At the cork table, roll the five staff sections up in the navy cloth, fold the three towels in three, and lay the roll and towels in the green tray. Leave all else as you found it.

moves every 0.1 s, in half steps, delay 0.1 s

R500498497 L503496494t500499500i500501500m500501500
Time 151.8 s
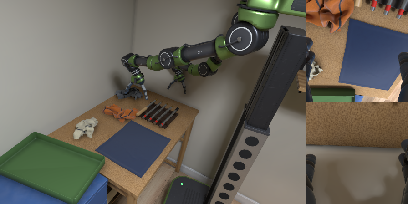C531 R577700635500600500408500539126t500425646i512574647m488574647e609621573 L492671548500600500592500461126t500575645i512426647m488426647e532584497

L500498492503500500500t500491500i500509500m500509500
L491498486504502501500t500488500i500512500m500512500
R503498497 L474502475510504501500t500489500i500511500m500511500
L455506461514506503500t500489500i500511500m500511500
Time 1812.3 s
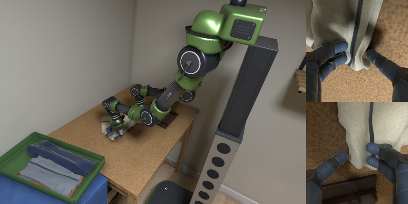C531 R496726554481598510416478549028t500477646i512522646m488522646e573648532 L463728505488599507586514451028t500523645i512478646m488478647e516643455

hold
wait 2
Rt500505500i500495500m500496500 Lt500495500i500505500m500505500
hold
R500498500t500505500i500495500m500496500 L500498500i500505500m500505500
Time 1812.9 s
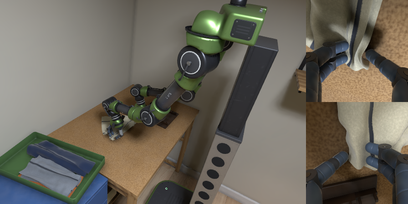C531 R496726554481598510416478549024t500479646i512520647m488520646e573648532 L463728505488599507586514451024t500521645i512480646m488480647e516643455

Rt500505500i500495500m500496500 Lt500495500i500505500m500505500
Rt500505500i500495500m500496500 Li500505500m500505500
Rt500505500i500495500m500496500 Lt500495500i500505500m500505500
Rt500505500i500495500m500496500 Lt500495500i500505500m500505500
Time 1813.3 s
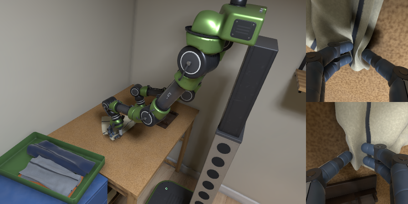C531 R496726554481598510416478549012t500485646i512514647m488515646e573648532 L463728505488599507586514451013t500515645i512486647m488485647e515643455

Rt500505500i500495500m500496500 Lt500495500i500505500m500505500
Rt500506500i500495500m500496500 Lt500495500i500505500m500506500
Rt500506500i500495500m500496500 Lt500495500i500505500m500506500
Rt500506499i500494499m500495500 Lt500495500i500505500m500506500
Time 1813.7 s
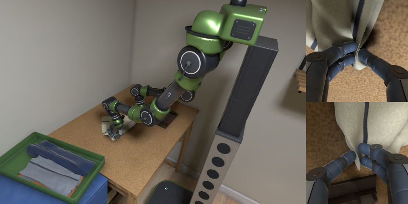C531 R496726554481598510416478549002t500491646i512510647m488511647e573648532 L463728505488599507586514451000t500509646i512492647m488492647e515643455

Rt500507499i500493499m500495500 Lt500495500i500506500m500506500
Rt500503499i500492499m500494500 Lt500498499i500507499m500508499
Rt500502499i500497499m500493499 Lt500496498i500504498m500505498
Rm500492498 Lt500486494i500510495m500511495
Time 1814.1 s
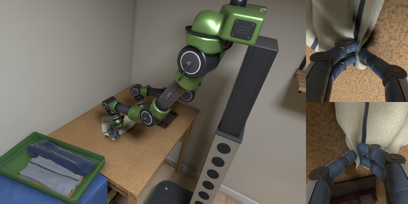C531 R496726554481598511416478549000t500491647i512508649m488509648e573648532 L463728505488599507586514451000t500510647i512494648m488494649e515643455

Rm500492498 Lt500477489i500516492m500517491
Rt500509496i500491497m500494497 Lt500473484i500520489m500522488
Rt500518491i500485493m500488494 Lt500473485
Rt500525486i500479490m500482491
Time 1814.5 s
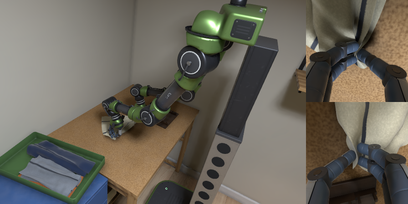C531 R496726554481598510416478549000t500491647i512507648m488506647e573648532 L463728505488599507586514451000t500508646i512495647m488494648e515643455

Rt500526485i500478489m500481490 Lt500475486
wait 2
R500500500 L500500500
hold
L499498501
R500500500
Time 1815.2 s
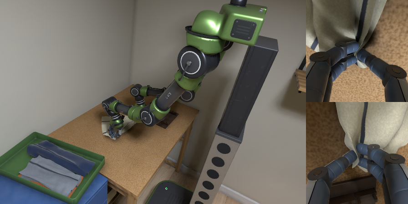C531 R496726554481598510416478549000t500492646i512507647m488505647e572648532 L463728505488599507586514451000t500508646i512495647m488494648e515642455

R499500501 L499498501
hold
hold
hold
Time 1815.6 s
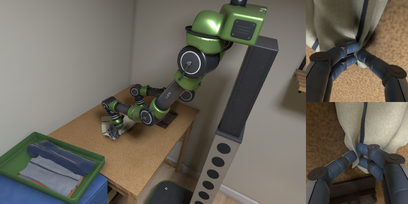C531 R496726554481598510416478549000t500492646i512507647m488505647e572648532 L462728506488599507586514451000t500508646i512495647m488494648e515642455

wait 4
R500496500 L500496500
R500492500501500501500 L500492500503500503500
R499482499503500506500 L500482500504500507500
R500476500506500508500 L501474499506500511500
R500468500506500511500 L501466499509500514500
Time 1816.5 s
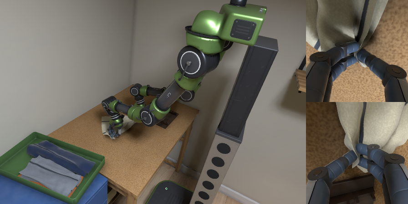C531 R495725554480597511416477549000t500492646i512506647m488505647e573648532 L462727506486599508586516451000t500508646i512495647m488494648e516643455

R499464501507500513500 L501462499509500517500
R499460501509500514500 L500460500510500518500
R499462501509500514500 L499458501510500518500
R499464501507500513500 L499462501510500516500
